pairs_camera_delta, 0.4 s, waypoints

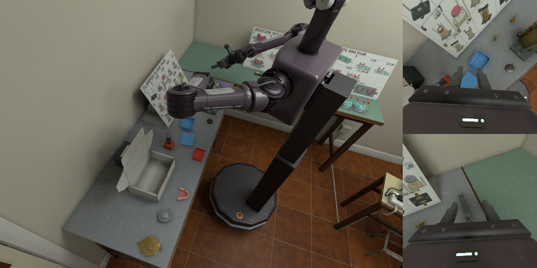R 99 -482 1519, -67 1 75, 59 -60 54, 59. L -67 -140 1188, -40 28 87, 88 -14 45, 33. Base. Camera 1039, 8 -62 -78

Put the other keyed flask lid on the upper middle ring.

R: position x=+0 y=+0 z=+0 rotation rx=+0.0 ry=+0.1 rz=+0.0 | L: position x=-35 y=+74 z=-63 rotation rx=+6.4 ry=-17.9 rz=-16.6 | base forward=+0 left=+0 turn_left=+0.0
